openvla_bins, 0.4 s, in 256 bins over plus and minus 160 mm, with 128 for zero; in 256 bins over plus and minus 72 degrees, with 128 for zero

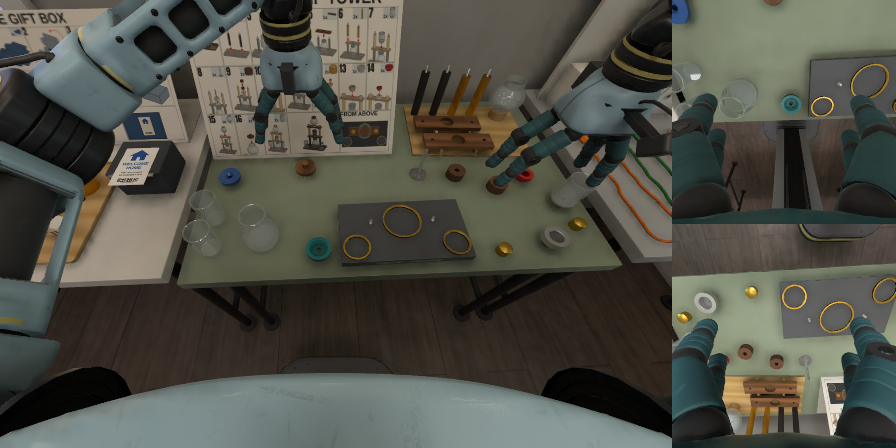R 302 -80 382, 0 53 85, -100 0 0, 112, tips 19 -66 131, 19 66 131, -19 66 131, -19 -66 131. L -60 -160 445, 0 53 85, 100 0 0, 112, tips 19 66 131, 19 -66 131, -19 -66 131, -19 66 131. Base. Head 0 58. Camera 1296, 0 -53 -85

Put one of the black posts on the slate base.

126 128 127 128 128 128 255 128 128 128 128 128 128 128 128 128 128 128 128 126 128 127 128 128 128 255 128 128 128 128 128 128 128 128 128 128 128 128 137 106 132 128 128
